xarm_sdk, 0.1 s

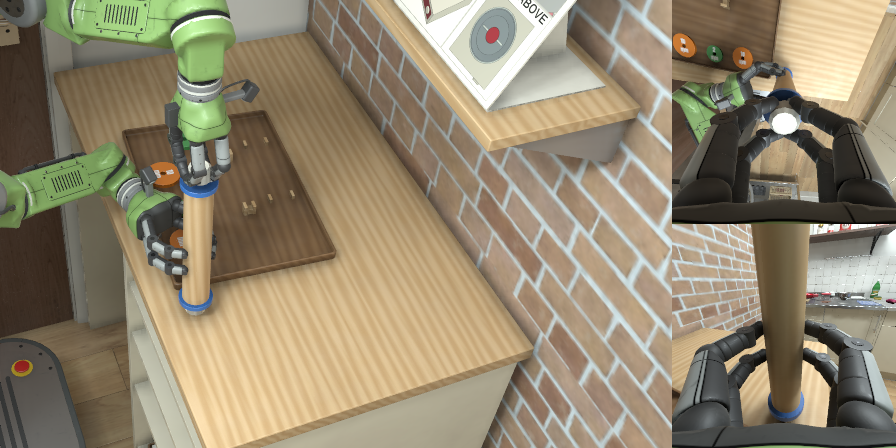R 406 -299 137, 31 -95 3, -95 -31 1, 38, tips 19 -26 146, 18 27 146, -18 27 146, -18 -26 146. L 407 -302 315, 0 0 -100, 11 -99 0, 10, tips 20 13 145, 18 -14 146, -18 -5 143, -18 6 143. Base. Camera 55 -1283 1272, 37 60 -71, 90 -41 12
right.set_servo_cartesian([406.3, -299.2, 137.3, 9.5, -88.0, 98.6])
right.set_gripper_position(253)
right.move_thumb(18.8, -26.5, 145.9)
right.move_index(18.4, 27.1, 146.0)
right.move_middle(-18.4, 27.3, 146.1)
right.move_ring(-18.4, -26.4, 146.0)
left.set_servo_cartesian([406.5, -301.8, 314.9, 179.7, -0.2, 6.4])
left.set_gripper_position(69)
left.move_thumb(20.0, 12.7, 145.4)
left.move_index(18.4, -13.6, 145.7)
left.move_middle(-18.4, -4.7, 143.1)
left.move_ring(-18.4, 5.7, 143.3)
base.move(0.0, 0.0, 0.0)

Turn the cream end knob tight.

right.set_servo_cartesian([404.3, -301.1, 133.3, 17.0, -88.5, 90.8])
right.set_gripper_position(154)
right.move_thumb(18.5, 0.4, 135.0)
right.move_index(17.4, -9.8, 130.0)
right.move_middle(-19.4, -9.8, 130.6)
right.move_ring(-19.4, 9.4, 130.1)
left.set_servo_cartesian([407.5, -302.3, 316.1, 180.0, -0.5, -21.1])
left.set_gripper_position(0)
left.move_thumb(18.0, -7.5, 134.4)
left.move_index(20.4, 18.4, 127.7)
left.move_middle(-16.4, 10.1, 135.9)
left.move_ring(-16.4, -11.4, 134.2)
